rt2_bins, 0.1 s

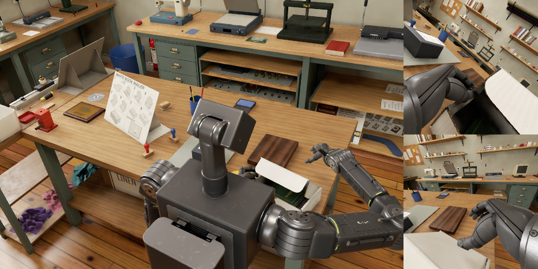R 611 -89 241, 8 71 -70, 100 -1 10, 55, tips 13 6 104, 18 73 105, 4 73 105, -11 74 102, -23 75 91. L 559 111 115, 78 -59 -19, -61 -80 0, 0, tips 13 -35 104, 18 -46 106, 4 -46 106, -9 -37 101, -23 -40 91. Base. Camera -502 -368 1155, 66 47 -58, 53 -84 -7

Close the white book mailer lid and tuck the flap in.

0 122 142 122 111 129 132 81 128 128 128 128 128 128 128 128 128 128 128 128 128 128 128 128 128 128 128 128 128 255 128 128 128 128 128 128 128 128 128 128 128 128 128 128 128 128 128 128
